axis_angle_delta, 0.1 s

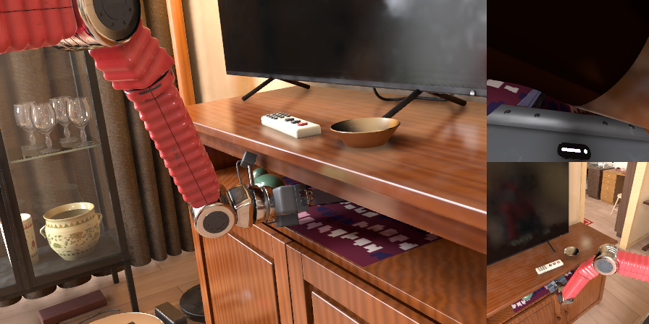R 257 -784 666, -22 -97 -8, -91 18 36, 86. Camera -525 -195 1003, 88 -41 -25, -45 -89 -11

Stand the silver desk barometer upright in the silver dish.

position: -0.5 -2.3 0.0; rotation: 0.30 0.83 0.47 1.4
